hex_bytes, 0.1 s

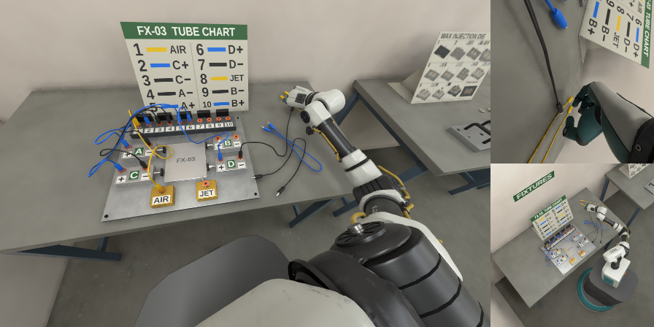R 260 452 631, 31 61 73, -92 1 39, 11, tips 18 28 107, 17 65 108, 6 43 74, -10 40 66, -21 39 60. Base. Head -27 48. Camera 487, 6 84 55, 100 -7 0

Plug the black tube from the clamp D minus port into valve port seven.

84180F8317F28007F6E2A800800800800800800800800800800800800800800800800800800800800
